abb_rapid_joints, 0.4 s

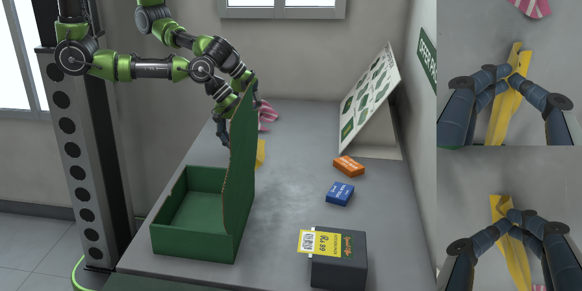R joints -15 -12 98 -24 -45 -146, 462 -160 104, 10 -1 -100, -98 16 -10, 0, tips 0 -6 145, 12 5 147, -12 5 146. L joints -33 -5 91 -36 -55 -125, 461 51 104, 10 2 -100, 98 16 10, 0, tips 0 7 145, 12 -5 146, -12 -6 147. Torso joints 816. Base. Camera 742 -1300 724, -24 85 -47, 97 25 -5
T_ROB_R: MoveAbsJ [-14.7,-11.9,97.6,-23.9,-45.1,-145.6], vmax, fine, tool0;
T_ROB_R: g_MoveTo 0.0;
T_ROB_R: Set_thumb [0.0,-5.9,145.0];
T_ROB_R: Set_index [11.5,5.2,146.6];
T_ROB_R: Set_middle [-11.5,4.9,146.4];
T_ROB_L: MoveAbsJ [-32.9,-5.2,91.3,-36.3,-55.0,-124.8], vmax, fine, tool0;
T_ROB_L: g_MoveTo 0.0;
T_ROB_L: Set_thumb [0.0,6.8,144.8];
T_ROB_L: Set_index [11.5,-5.2,146.4];
T_ROB_L: Set_middle [-11.5,-6.5,147.3];
Set_torso [815.8];
Set_base [0.0,0.0,0.0];

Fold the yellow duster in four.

T_ROB_R: MoveAbsJ [-25.7,-24.7,93.6,-56.6,-33.6,-106.1], vmax, fine, tool0;
T_ROB_R: Set_thumb [0.0,17.9,130.7];
T_ROB_R: Set_index [11.5,-14.3,136.0];
T_ROB_R: Set_middle [-11.5,-14.7,136.1];
T_ROB_L: MoveAbsJ [-49.6,-15.2,86.7,-59.5,-54.8,-91.8], vmax, fine, tool0;
T_ROB_L: Set_thumb [0.0,-16.8,131.2];
T_ROB_L: Set_index [11.5,13.5,136.3];
T_ROB_L: Set_middle [-11.5,14.8,136.6];
Set_base [0.1,0.1,0.0];
